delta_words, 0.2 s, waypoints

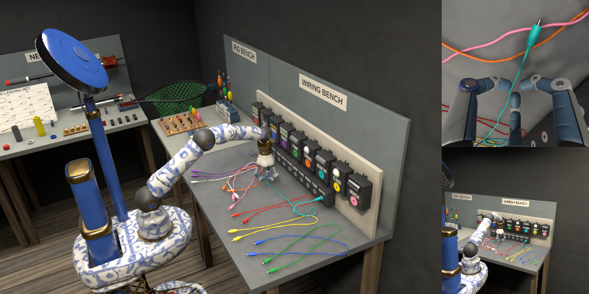R 120 1076 1568, 1 100 1, 96 -1 29, 16, tips 0 -16 132, 13 8 133, -14 8 132. Base. Camera 1930, -5 49 87, 99 10 0

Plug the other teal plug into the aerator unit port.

R right 1 near 3 tipaway 0 close 1t500500501i500500500m500500500
